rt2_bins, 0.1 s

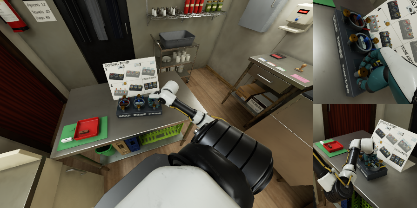R 422 -349 106, -1 -1 -100, 97 25 -1, 33, tips 15 23 124, 24 71 126, 6 70 125, -10 39 65, -21 39 59. Base. Head -40 50. Camera 49 -56 683, 49 -41 -77, -64 -77 0

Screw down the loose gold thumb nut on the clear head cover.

0 128 128 128 128 128 162 168 128 128 128 128 128 128 128 128 128 128 128 128 128 128 128 128 128 128 128 128
